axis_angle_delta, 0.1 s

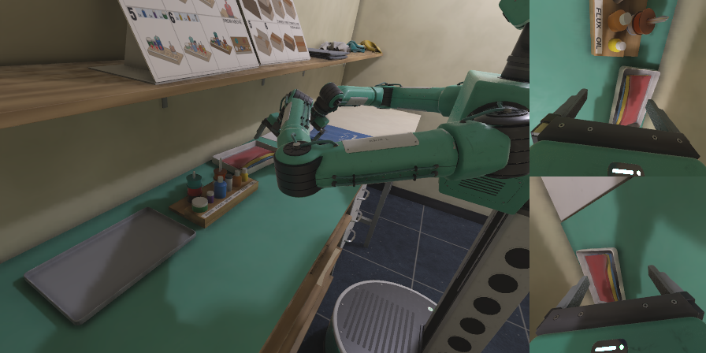R 642 -144 145, 46 -5 -89, -88 10 -46, 110. L 672 92 146, 46 -5 -88, 88 -10 47, 110. Base. Camera 231 948 546, 40 -78 -48, -86 -50 10

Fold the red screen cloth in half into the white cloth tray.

right position: -3.0 0.0 0.5; rotation: 0.04 0.90 0.44 2.3
left position: -3.4 0.4 0.5; rotation: 0.16 0.89 0.42 2.4; gripper: 11.0
base: 0.0 0.0 0.0
